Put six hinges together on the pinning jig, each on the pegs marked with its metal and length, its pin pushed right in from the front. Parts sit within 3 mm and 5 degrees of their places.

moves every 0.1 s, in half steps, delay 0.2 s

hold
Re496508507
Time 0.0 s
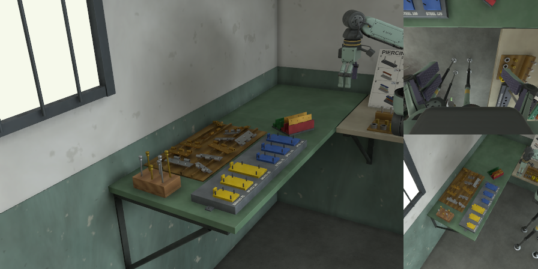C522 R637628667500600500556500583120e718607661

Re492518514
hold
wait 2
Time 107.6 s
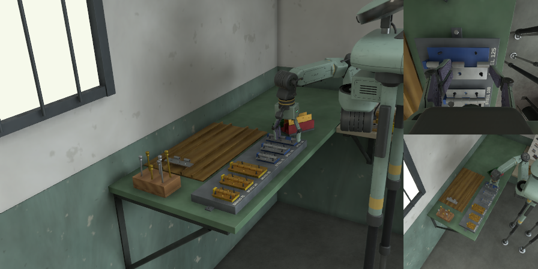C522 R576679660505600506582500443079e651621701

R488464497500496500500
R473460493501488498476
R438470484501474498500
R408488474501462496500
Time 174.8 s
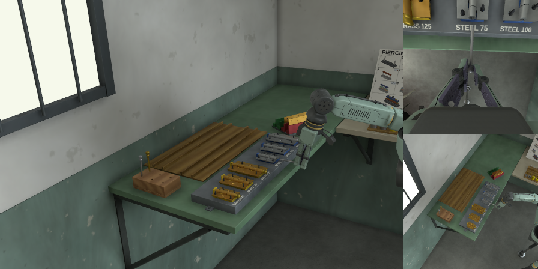C522 R578680604478597514554500584011e677649590

R487500509
R485500509
R488500507
hold
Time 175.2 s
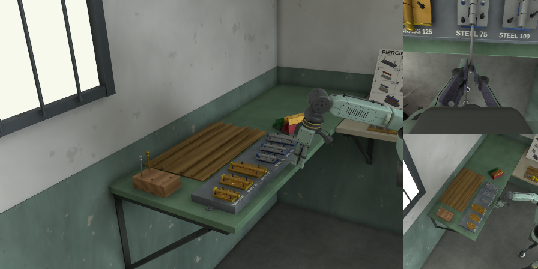C522 R575680606478596515553500585011e675649591

hold
R498500501499500502500
hold
hold
R490500508
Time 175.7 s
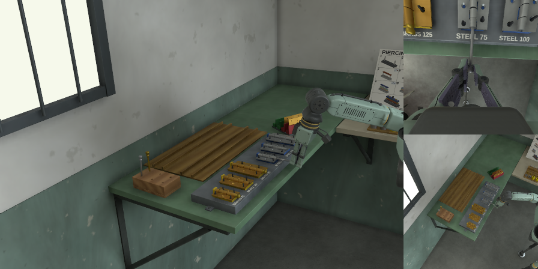C522 R575680606478596514553500585011e674649591

R479500515
R465500524
R458500528
R462502525
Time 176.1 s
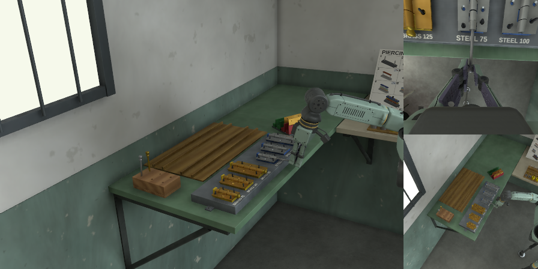C522 R574680607478597514553500585011e673648592

R470502519
hold
R488500507
R493500504
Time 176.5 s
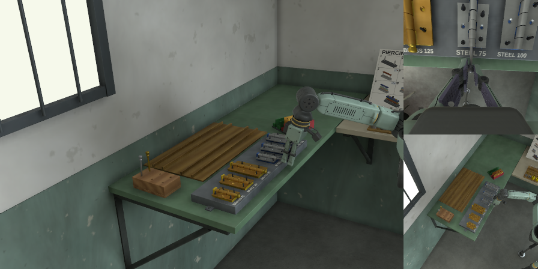C522 R568680612478597514553500585011e666648594

hold
R495500503501500502510
R495500503501500502509e500496500
Re500494500
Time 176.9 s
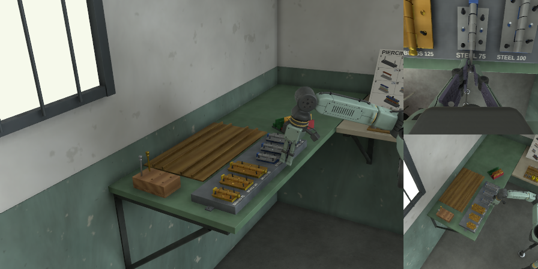C522 R567680612478597514553500585011e666648595

R498500499500500500500
R502498499
R512502493
R521504485
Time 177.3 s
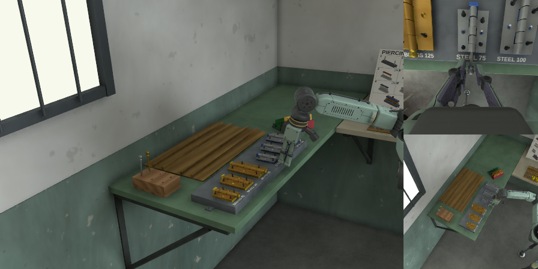C522 R566680613478596514553500585020e666647595

R520502480
R514500479
R502500478
R493502480
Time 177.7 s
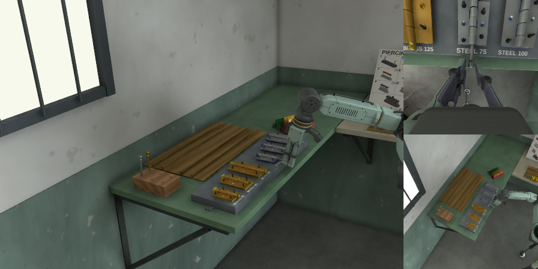C522 R569680610477596514553500585020e669648593

R489502487
R488500499
R486500507
R482500512
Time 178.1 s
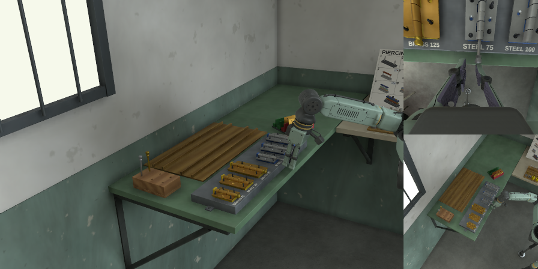C522 R568680606477596514553500585020e668648594

R478500515e482492506
R475500516e482490506
R475500516
R475500516
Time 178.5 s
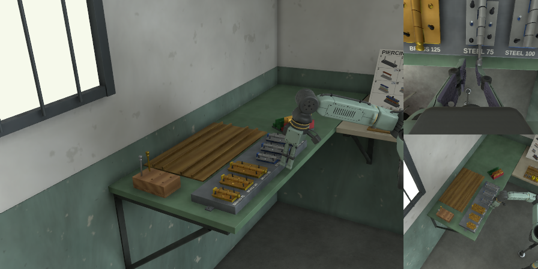C522 R566680608478597514553500584020e665648595

R475500516
R475500516
R480500511
R485500509
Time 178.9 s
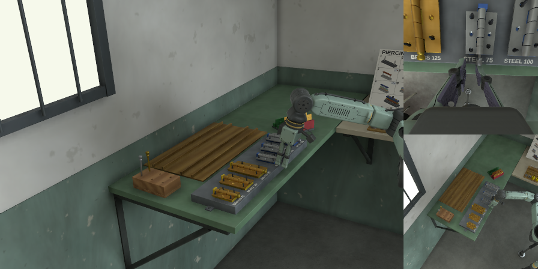C522 R562680610479597514554500584020e662646596

hold
hold
R495500503
R503498497
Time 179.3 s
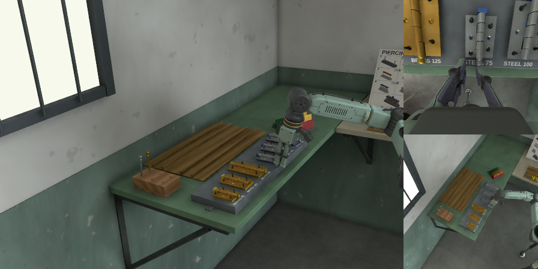C522 R561680611480597513554500584020e660646596

R505490495
R504476493503496503507
R486458490510486503500
R460448486518470503500e471464507
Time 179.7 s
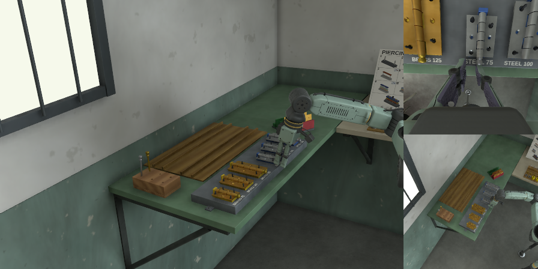C522 R562679610478597514554500584020e662646596

R423456480533450500500e449458512
R391470476546434499500e424464513
R368484474553424495500e410462512
R362488474558424492500
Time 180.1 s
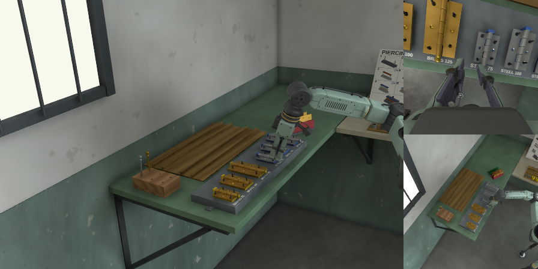C522 R554670608473594521536489593027e657640597

R364488475561426489500
R364486473564428486500
R364488475567432480500e391452484
R364490475568436476500e389450475
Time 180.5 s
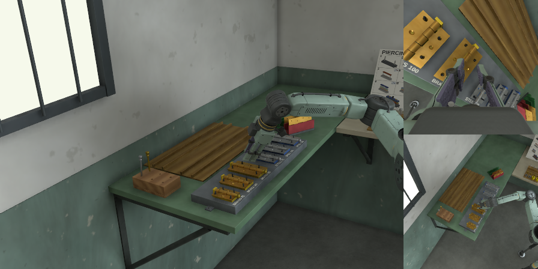C522 R527667603463584539486453587027e637633599

R366488475569440475500e385452464
R366488475572444471500e384458455
R366488475575448468500e380464444
R364490475576452464500e377472433
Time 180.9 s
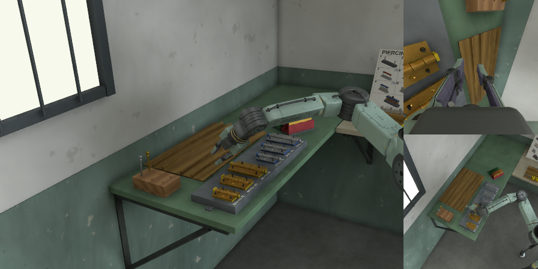C522 R500665598453568556444428541028e613623594

R364490475577456460500e378484423
R362488476579460459500e378496412
R365490477578466456500e384510406
R371490481575472458500e391526401
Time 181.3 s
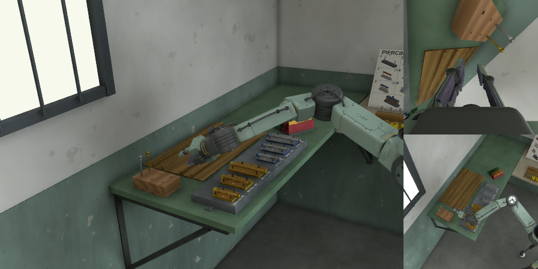C522 R472663593447548569422440482027e588617581

R391494488561480464500e412534411
R416498499546486473500
R452500508526494486500
R479502509
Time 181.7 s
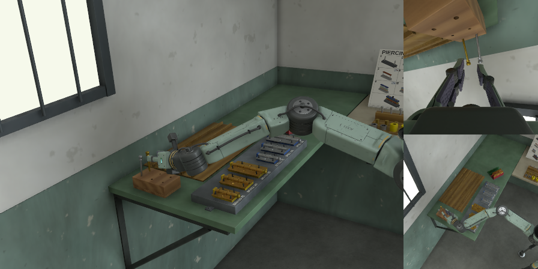C522 R446661589443528578418484446027e566622561

R494504507
R499502504
hold
hold
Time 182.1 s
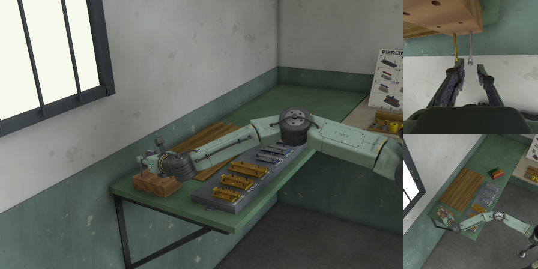C522 R440661590443522579418495442027e561626556

hold
R493504511
R489506520501498498500
R483508525
R484506523
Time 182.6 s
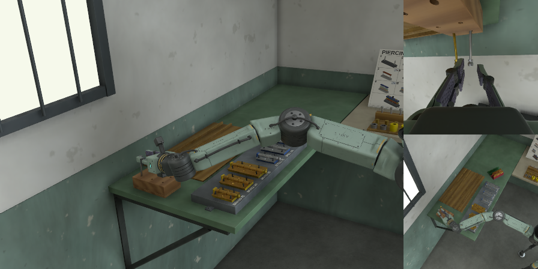C522 R439661592443522579418495442028e561626556

R487504517
R492504514
R494502507
R497500503
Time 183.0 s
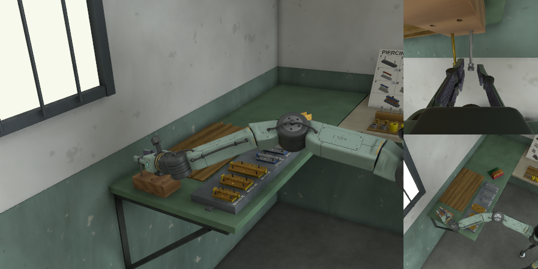C522 R436663596442523578419496442027e559630554

hold
hold
R500500500500500500480
hold
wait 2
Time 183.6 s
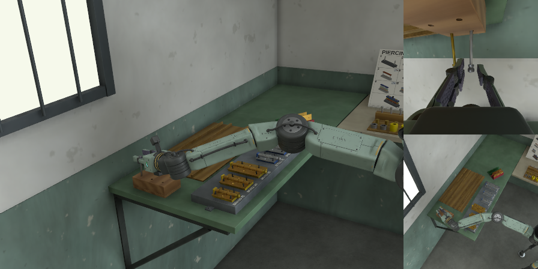C522 R435663597442522578419496442027e559631554

hold
hold
hold
hold
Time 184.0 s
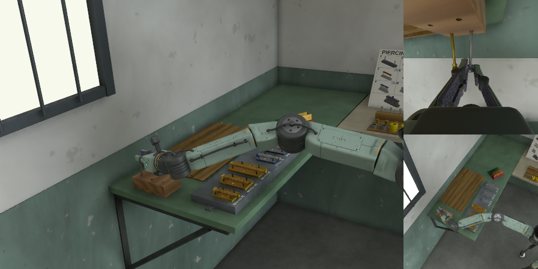C522 R435663597442522578419496442012e559631554

hold
hold
R500490500
R500474500
R502446499499500502500
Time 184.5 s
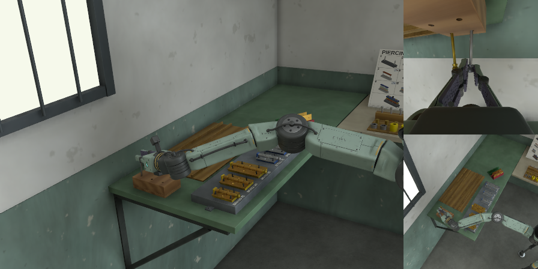C522 R435662597442523579419496442011e559630554

R510430501495500503500e514454508
R538444506483504510500
R567468511470508519500
R601500516456514526500
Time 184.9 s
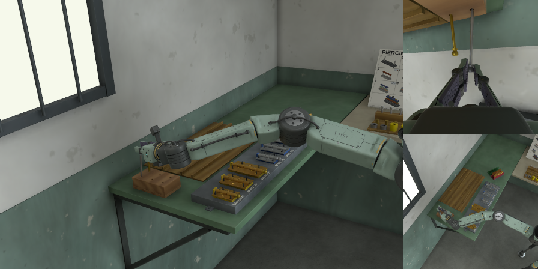C522 R437652597442523578419494442011e561626555

R619514519447518530500e601480603
R629520519442522532500
R633520522441524534500
R633522520442528532500
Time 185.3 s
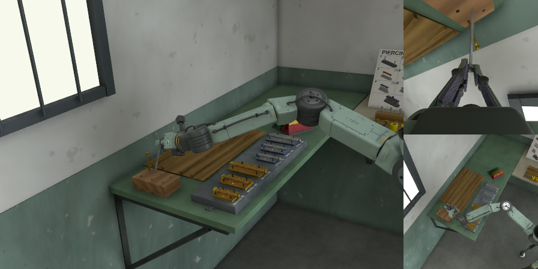C522 R457652599444536574418462457011e576616571

R631522520442530530500e615508565
R631522520443532529500
R633522522443536529500
R629520521444538525500
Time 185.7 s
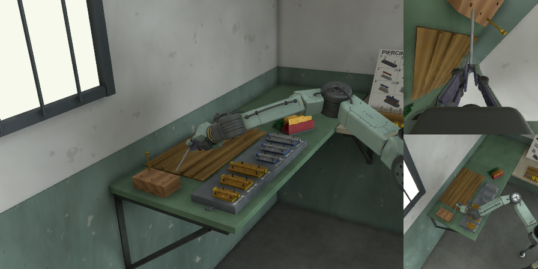C522 R484656603447552567426433493011e600617587

R633522522444540525500e617538535
R633522520444542523500e618536524
R633524520445544521500e618540516
R631522520448546517500
